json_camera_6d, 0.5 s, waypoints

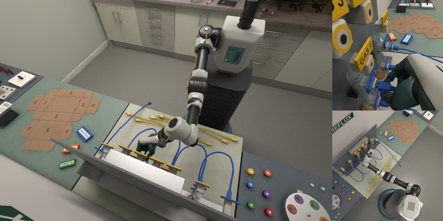R -100 208 659, -26 90 36, -89 -37 28, 2, tips 13 37 123, 16 62 125, 6 45 63, -10 43 56, -22 41 51. Base. Camera 1679, -4 -57 -82
{"arm": {"position": [-0.100, 0.208, 0.659], "rotation": [-0.384, 0.244, -0.890, -0.887, -0.367, 0.282], "gripper": 0.002, "thumb": [0.013, 0.037, 0.123], "index": [0.016, 0.062, 0.125], "middle": [0.006, 0.045, 0.063], "ring": [-0.010, 0.043, 0.056], "little": [-0.022, 0.041, 0.051]}, "base": [0.000, 0.000, 0.000]}

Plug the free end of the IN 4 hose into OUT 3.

{"arm": {"position": [-0.097, 0.199, 0.668], "rotation": [-0.248, 0.239, -0.939, -0.956, -0.219, 0.196], "gripper": 0.009, "thumb": [0.012, 0.031, 0.123], "index": [0.016, 0.067, 0.125], "middle": [0.006, 0.045, 0.063], "ring": [-0.010, 0.043, 0.057], "little": [-0.021, 0.041, 0.052]}, "base": [0.000, 0.000, -0.001]}
